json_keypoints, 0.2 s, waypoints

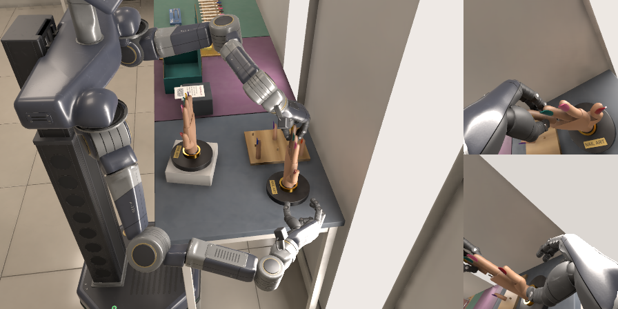R 578 -235 119, -3 100 -6, 100 3 0, 55, tips 15 12 124, 24 82 126, 6 82 125, -10 41 66, -21 39 60. L 570 -56 217, -2 13 -99, -96 -29 -2, 6, tips 14 -35 124, 25 -54 125, 6 -58 125, -11 -43 56, -22 -42 51. Base. Camera 370 -1003 1046, 2 73 -69, 100 -2 0
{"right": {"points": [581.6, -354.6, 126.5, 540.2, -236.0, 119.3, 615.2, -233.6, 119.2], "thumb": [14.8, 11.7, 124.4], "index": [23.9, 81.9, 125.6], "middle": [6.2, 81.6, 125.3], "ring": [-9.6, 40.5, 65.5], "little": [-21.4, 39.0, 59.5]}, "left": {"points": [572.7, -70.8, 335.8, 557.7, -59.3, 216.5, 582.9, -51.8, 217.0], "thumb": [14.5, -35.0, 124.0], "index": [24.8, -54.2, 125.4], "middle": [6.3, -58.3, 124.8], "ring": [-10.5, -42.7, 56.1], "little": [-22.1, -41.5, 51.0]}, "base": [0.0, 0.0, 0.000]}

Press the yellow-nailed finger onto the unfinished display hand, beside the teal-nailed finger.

{"right": {"points": [581.8, -353.8, 126.6, 540.3, -235.3, 119.4, 615.4, -232.9, 119.2], "thumb": [14.9, 11.8, 124.4], "index": [24.7, 82.2, 125.7], "middle": [6.2, 81.7, 125.3], "ring": [-9.6, 40.6, 64.8], "little": [-21.0, 39.5, 58.8]}, "left": {"points": [573.9, -72.0, 334.5, 562.6, -60.1, 215.2, 581.8, -54.4, 215.6], "thumb": [16.5, -49.9, 119.1], "index": [22.2, -46.8, 122.4], "middle": [6.0, -50.7, 121.3], "ring": [-10.8, -43.0, 56.0], "little": [-21.7, -41.5, 50.9]}, "base": [0.1, 0.0, 0.000]}
